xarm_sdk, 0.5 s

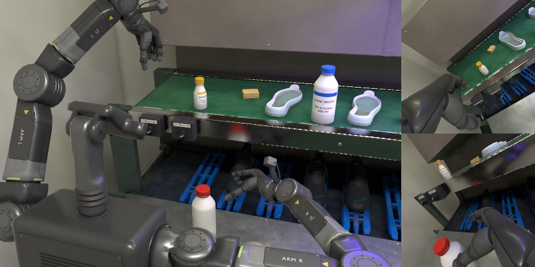R 437 -208 181, -4 90 -43, 100 4 0, 96, tips 15 -12 123, 21 106 124, 4 106 125, -13 107 122, -28 104 102. L 501 52 531, 0 0 -100, -100 0 0, 74, tips 15 -2 124, 21 -92 126, 4 -92 125, -12 -92 122, -27 -92 108. Camera -506 -449 854, 84 30 -45, 32 -95 -4
right.set_servo_cartesian([437.4, -208.1, 180.7, -179.4, -64.8, 92.0])
right.set_gripper_position(850)
right.move_thumb(15.3, -12.1, 123.0)
right.move_index(20.9, 105.8, 124.2)
right.move_middle(3.6, 106.0, 125.4)
right.move_ring(-12.9, 106.9, 121.9)
right.move_little(-27.9, 104.0, 102.4)
left.set_servo_cartesian([500.8, 52.1, 530.7, 179.9, 0.0, -90.0])
left.set_gripper_position(659)
left.move_thumb(15.1, -2.4, 124.1)
left.move_index(21.0, -91.8, 125.6)
left.move_middle(3.9, -91.9, 125.3)
left.move_ring(-12.4, -92.4, 121.5)
left.move_little(-26.9, -92.1, 108.1)

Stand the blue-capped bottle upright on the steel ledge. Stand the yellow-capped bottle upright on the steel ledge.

right.set_servo_cartesian([502.3, -241.6, 285.6, -179.1, -65.1, 83.3])
right.move_thumb(15.3, -12.8, 122.9)
right.move_index(20.8, 105.4, 124.4)
right.move_middle(3.6, 105.6, 125.3)
right.move_ring(-12.8, 106.9, 121.9)
right.move_little(-27.7, 104.0, 102.5)
left.set_servo_cartesian([535.9, 41.6, 485.7, 180.2, -13.4, -82.0])
left.set_gripper_position(665)
left.move_thumb(15.3, -1.7, 124.0)
left.move_index(20.9, -92.1, 125.0)
left.move_middle(3.6, -92.3, 125.3)
left.move_ring(-12.5, -92.2, 121.6)
left.move_little(-27.6, -94.6, 107.4)
